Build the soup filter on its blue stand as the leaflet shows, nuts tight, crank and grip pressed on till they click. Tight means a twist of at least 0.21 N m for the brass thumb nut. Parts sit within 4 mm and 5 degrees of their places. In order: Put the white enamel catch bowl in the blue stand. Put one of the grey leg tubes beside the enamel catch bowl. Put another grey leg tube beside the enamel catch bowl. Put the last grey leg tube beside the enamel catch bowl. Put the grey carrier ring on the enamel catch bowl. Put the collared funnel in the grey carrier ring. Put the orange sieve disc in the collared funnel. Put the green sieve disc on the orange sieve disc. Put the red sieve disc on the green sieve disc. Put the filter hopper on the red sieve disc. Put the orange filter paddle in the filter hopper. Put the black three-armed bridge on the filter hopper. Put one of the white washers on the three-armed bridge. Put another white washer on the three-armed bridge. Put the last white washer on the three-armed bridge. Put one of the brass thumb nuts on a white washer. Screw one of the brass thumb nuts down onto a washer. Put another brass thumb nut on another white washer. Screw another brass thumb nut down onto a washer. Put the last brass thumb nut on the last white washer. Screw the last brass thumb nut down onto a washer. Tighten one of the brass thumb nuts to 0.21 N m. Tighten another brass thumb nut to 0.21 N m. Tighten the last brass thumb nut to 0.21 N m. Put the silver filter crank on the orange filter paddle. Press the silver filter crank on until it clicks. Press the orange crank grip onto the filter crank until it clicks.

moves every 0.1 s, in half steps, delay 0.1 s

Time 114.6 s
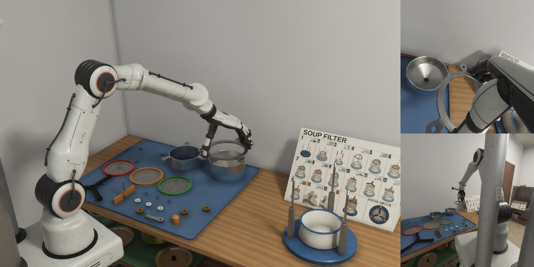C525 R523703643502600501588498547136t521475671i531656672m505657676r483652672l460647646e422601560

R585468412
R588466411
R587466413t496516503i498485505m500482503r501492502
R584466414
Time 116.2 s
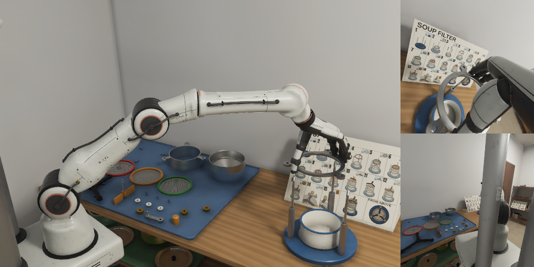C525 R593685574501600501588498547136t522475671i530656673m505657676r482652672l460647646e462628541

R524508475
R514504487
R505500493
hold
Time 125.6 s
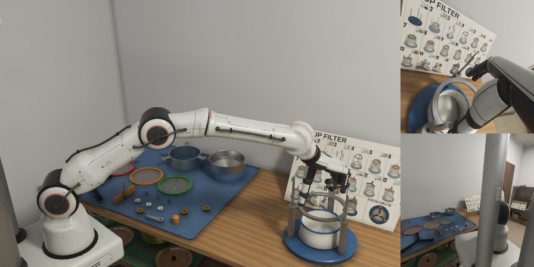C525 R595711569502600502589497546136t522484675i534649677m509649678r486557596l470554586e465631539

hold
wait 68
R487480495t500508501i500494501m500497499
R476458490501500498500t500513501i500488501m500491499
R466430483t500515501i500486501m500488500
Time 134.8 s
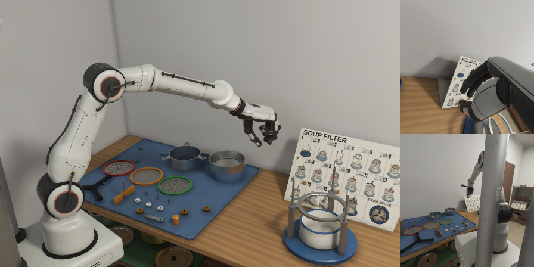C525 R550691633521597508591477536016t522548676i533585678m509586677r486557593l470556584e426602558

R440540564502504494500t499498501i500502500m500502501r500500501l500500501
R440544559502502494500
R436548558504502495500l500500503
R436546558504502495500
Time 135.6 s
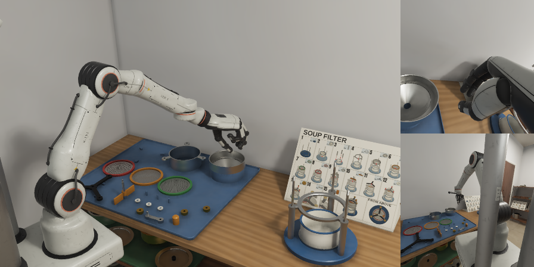C525 R525709659528595510590470531019t521546677i533587678m509587678r486557594l470556585e421604570

R437546556502502494500
R441544553502502496500
R443542554502502496500
R452534547
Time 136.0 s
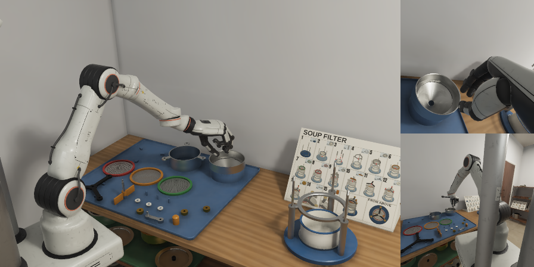C525 R511721673533594510589466529019t521546677i533587678m509587678r486557594l470556585e418611582

R459528539
R472518531
R480512522
R490506509
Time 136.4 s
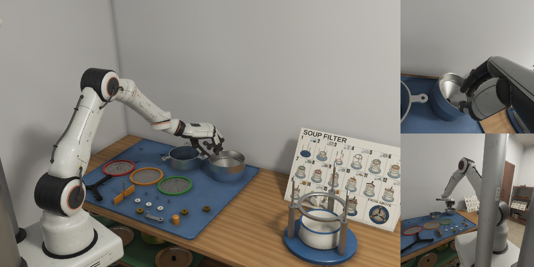C525 R503727682533594510589465529019t521546677i533587678m509587678r486557594l470556585e417615588

hold
hold
hold
hold
hold
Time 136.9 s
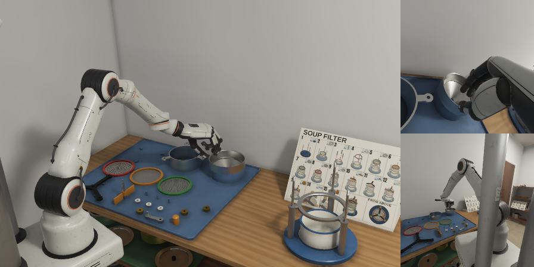C525 R502728682533594510589465529019t521546677i533587678m509587678r486557594l470556585e417615588

R502498494
R504498495
hold
hold
hold
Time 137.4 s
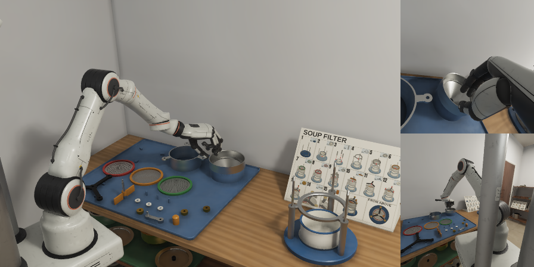C525 R503728682533594510589465529019t521546677i533587678m509587678r486557594l470556585e417615588

R500508494
R501520492
R501534492
R501540492
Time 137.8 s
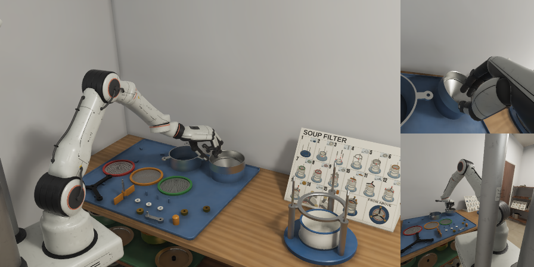C525 R503732681533594510589465529019t521546677i533587678m509587678r486557594l470556585e418616589

R500536494
R502528496
R501520498
R501512498
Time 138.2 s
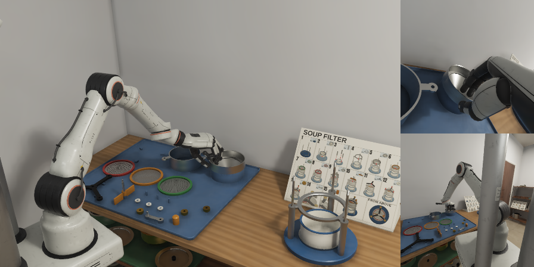C525 R503739681533594510589465529019t521546677i533587678m509587678r486557594l470556585e419619591

hold
hold
hold
R499498497t501505500i500496500m500495500
hold
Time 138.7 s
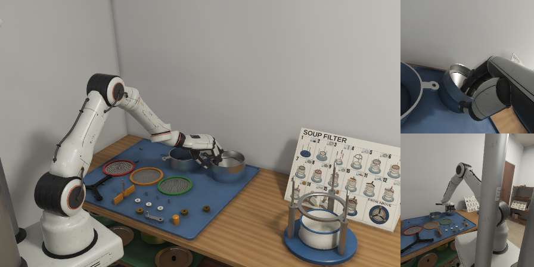C525 R503740681533594510589465529017t521547677i533586678m509586678r486557594l470556585e419620592

Rt500505500i500496500m500494500
Rt500499500i500496500m500494500
Rt500499500i500496500m500494500
Ri500496500m500494500
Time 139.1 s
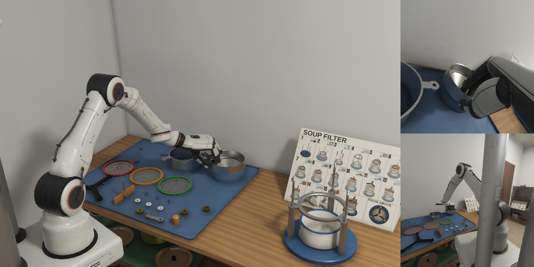C525 R503740681533594510589465529009t521549677i533581678m509579678r486557594l470556585e419620592

Ri500496500m500496500
Ri500496500
Ri500495500
Rt501514496i499495498m499493497r500500498l500500499
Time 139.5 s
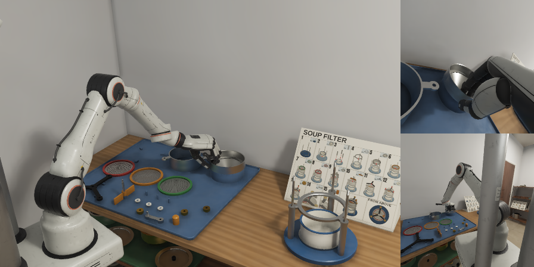C525 R503740681533594510589465529005t521549677i534576678m509574678r486557594l470556585e419620592

Rt503527490i497490495m499487493r500500496l501500496
Rt504536485i496487493m498483490r500500496
Rr500500496l501501496
Rt504532487i497486494r500500496l501501496
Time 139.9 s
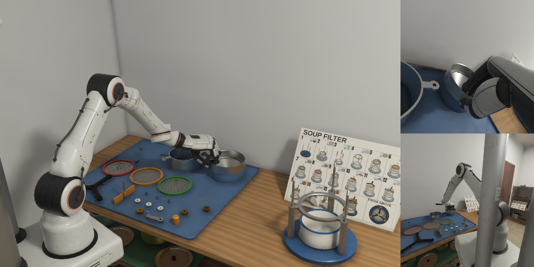C525 R503740681533594510589465529000t520554675i532573677m506573678r486557589l470556580e419620592

Ri498486494r500500496
Rm502483490r499501496l500501497
Rr499501496l500501497
R499494497
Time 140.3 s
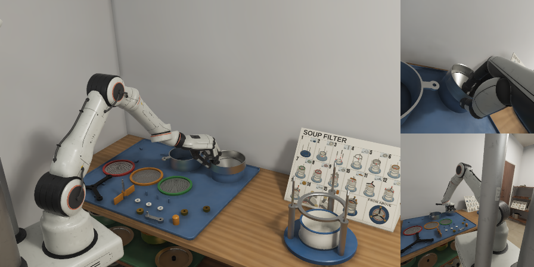C525 R503740681533594510589466529000t520553676i532573677m505572678r486557584l470557576e419620592

R499488497r500501497l500501497
R501478498
R501468498
R504452491t504532487r499502499l500501499
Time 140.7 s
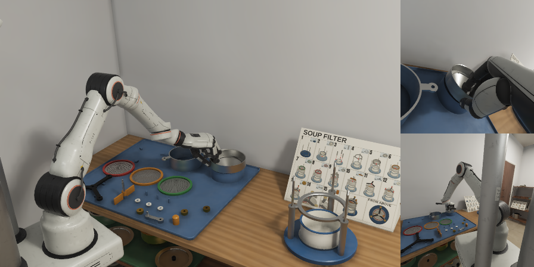C525 R503737681533594510589466529000t520553676i533574677m505572677r486558581l469559573e419619591

R511430479
R524416458499498502500
R539416434497492507500r500502499
R549418419496490509500
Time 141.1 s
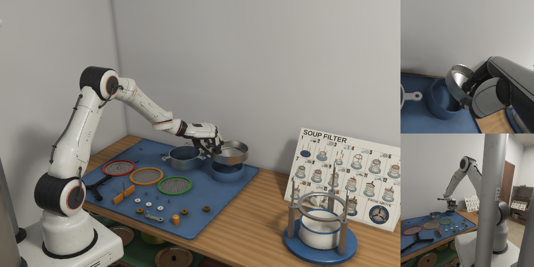C525 R508721673531595510589468531000t520553676i533574677m505572677r485560580l469560573e417608579

R554416414496490509500
R549420419496490509500
R546428426496492509500
R541434433497494507500t503532487m502482490
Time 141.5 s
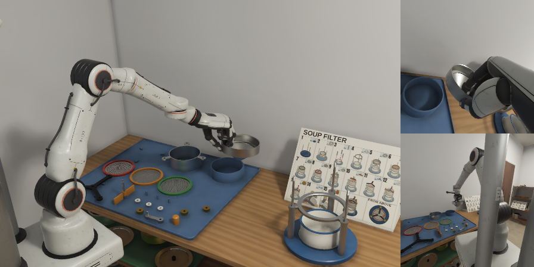C525 R518704656523597510589475539000t520553676i533574677m505572677r486561580l469560572e417600563

R539438438498494506500
R533444442498492506500
R531450446495492507500t501531487i497485493m497484491
R534452445495494507500
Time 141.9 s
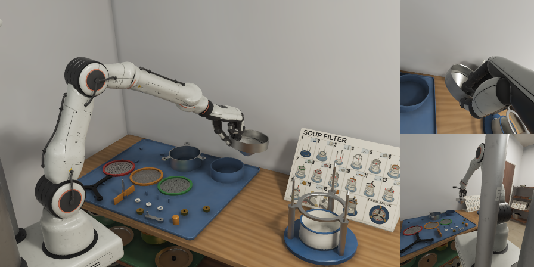C525 R525694644519598509588479543000t521554676i533574677m510572678r486561580l469560572e416597556

R536452441498494506500
R536454439498492506500t503531487i496485493m504481489
R541452428499492502500
R548452416503490497500
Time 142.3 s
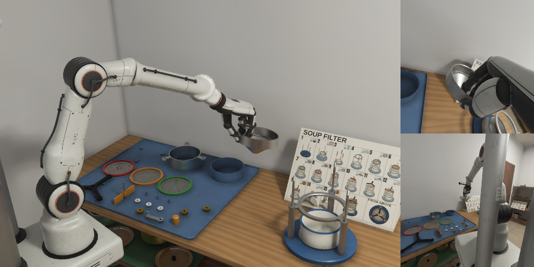C525 R533684632514599508586484548000t520554675i533574677m505572678r486561580l469560572e416596551

R553452405506490492500
R554456403507490490500
R554464403507490490500i496484493m501482490
R557466400508488491500
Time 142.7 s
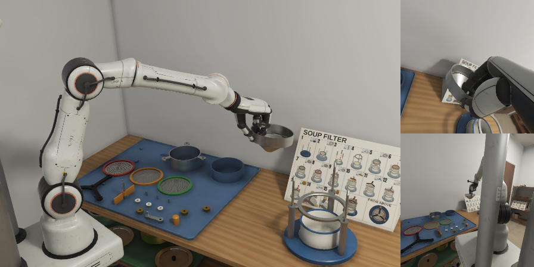C525 R547674609519597513581477555000t520554675i532574677m506572678r486561580l469560572e417594542

R559468397508488491500
R560472393509488489500
R560476393507486488500
R562484389507488490500
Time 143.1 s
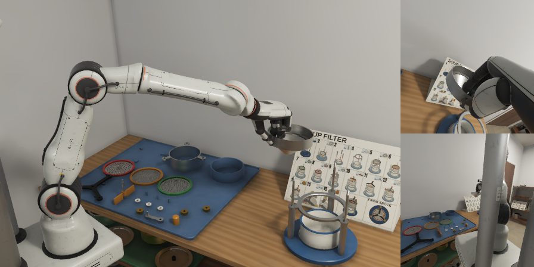C525 R560668587524595521573468561000t520554675i531575677m506572678r486561580l469560572e423596537

R562494394505490493500
R558506403503494497500
R553512411501496498500
R543516423501496498500t502530487
